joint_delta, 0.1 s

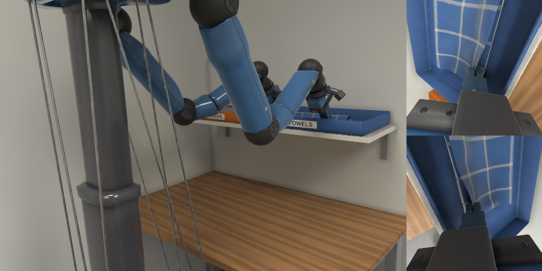R joints 0 22 102 0 -89 -90, 665 -213 390, 58 0 -82, 82 0 58, 3. L joints -25 30 89 -14 -87 -68, 666 -2 389, 57 0 -82, -82 0 -57, 2. Torso joints 844. Camera -565 -805 623, 69 69 -20, 70 -71 -5

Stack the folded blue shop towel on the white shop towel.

R501504497500499500512 L501502499501499499513
